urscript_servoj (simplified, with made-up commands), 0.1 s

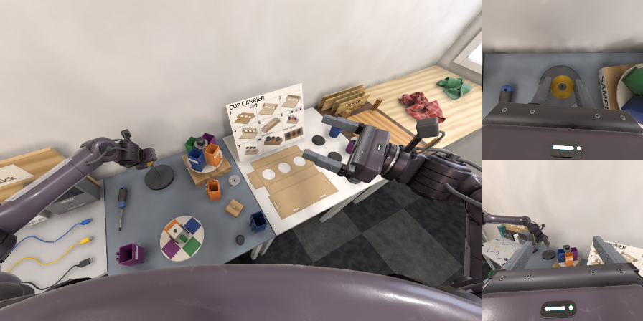R joints -18 31 40 140 -65 20 -124, 401 -175 495, 55 83 -7, 83 -55 4, 110. L joints 35 57 -49 83 -44 -37 -76, 589 400 149, 48 17 -86, 33 -94 0, 41. Torso joints 870. Base. Camera 127 0 791, 58 -1 -81, -1 -100 0
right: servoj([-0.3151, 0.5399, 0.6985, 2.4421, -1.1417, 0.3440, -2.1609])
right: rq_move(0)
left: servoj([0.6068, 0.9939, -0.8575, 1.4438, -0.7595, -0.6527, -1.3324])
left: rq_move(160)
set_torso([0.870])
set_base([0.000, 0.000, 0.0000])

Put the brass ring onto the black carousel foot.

left: servoj([0.6029, 0.9871, -0.8660, 1.4301, -0.7392, -0.6490, -1.3451])
left: rq_move(189)
set_base([0.000, 0.000, -0.0001])
